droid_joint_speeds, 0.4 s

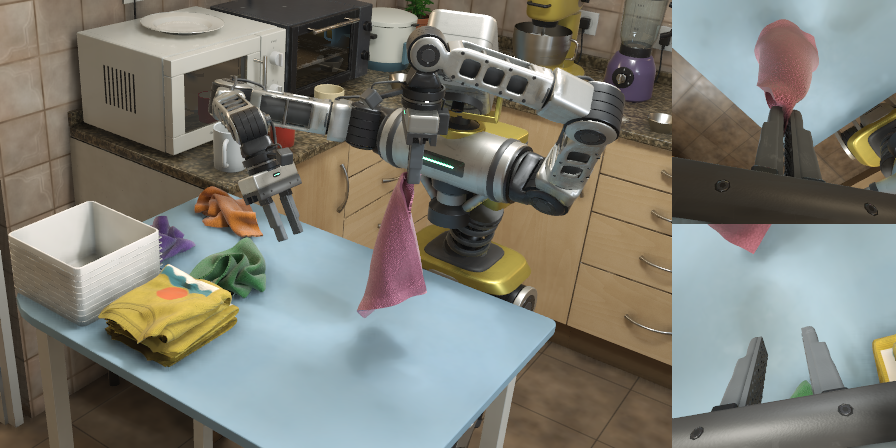R joints 102 56 -87 110 -62 73 -35, 411 -130 157, 2 53 -85, 100 -3 1, 32. L joints 143 25 -107 81 -44 105 2, 394 114 344, 0 0 -100, -79 -61 0, 4. Torso joints 393. Base. Camera 1507 774 906, -72 -52 -46, -61 79 6

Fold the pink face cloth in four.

[-0.26, 0.23, 0.12, 0.23, 0.18, -0.48, -0.12, 0.71, 0.06, -0.04, -0.09, -0.03, 0.06, -0.03, 0.52, 1.00, 0.000, 0.000, 0.000, 0.000]
